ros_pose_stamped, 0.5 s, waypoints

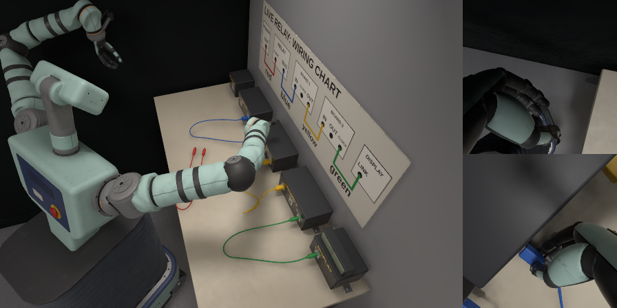R 655 -279 50, 60 68 -42, -26 -33 -91, 4, tips 13 45 100, 17 65 106, 2 58 108. L 501 271 271, 27 -59 -76, 28 -71 65, 24, tips 13 -21 105, 18 -58 105, 3 -58 106. Base. Camera -56 -716 926, 51 39 -76, 60 -80 -1
right_pose: {position: {x: 0.6553, y: -0.2786, z: 0.0502}, orientation: {x: -0.790, y: 0.289, z: -0.197, w: 0.503}}
right_gripper: {position: 0.0041}
right_thumb: {thumb_x: 0.0132, thumb_y: 0.0446, thumb_z: 0.1004}
right_index: {index_x: 0.0175, index_y: 0.0649, index_z: 0.1063}
right_middle: {middle_x: 0.0025, middle_y: 0.0577, middle_z: 0.1083}
left_pose: {position: {x: 0.5012, y: 0.2714, z: 0.2714}, orientation: {x: 0.921, y: 0.179, z: 0.079, w: 0.337}}
left_gripper: {position: 0.0239}
left_thumb: {thumb_x: 0.0125, thumb_y: -0.0211, thumb_z: 0.1045}
left_index: {index_x: 0.0182, index_y: -0.0575, index_z: 0.1051}
left_middle: {middle_x: 0.0029, middle_y: -0.0576, middle_z: 0.1055}
base: {forward: 0.0000, left: 0.0000, turn_left: 0.000}

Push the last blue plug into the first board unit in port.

right_pose: {position: {x: 0.6667, y: -0.2871, z: 0.0492}, orientation: {x: -0.791, y: 0.289, z: -0.197, w: 0.502}}
right_gripper: {position: 0.0000}
right_thumb: {thumb_x: 0.0183, thumb_y: 0.0671, thumb_z: 0.0834}
right_index: {index_x: 0.0175, index_y: 0.0525, index_z: 0.1043}
right_middle: {middle_x: 0.0035, middle_y: 0.0472, middle_z: 0.1052}
left_pose: {position: {x: 0.5016, y: 0.2716, z: 0.2711}, orientation: {x: 0.921, y: 0.179, z: 0.079, w: 0.337}}
left_thumb: {thumb_x: 0.0126, thumb_y: -0.0212, thumb_z: 0.1045}
left_middle: {middle_x: 0.0030, middle_y: -0.0582, middle_z: 0.1055}
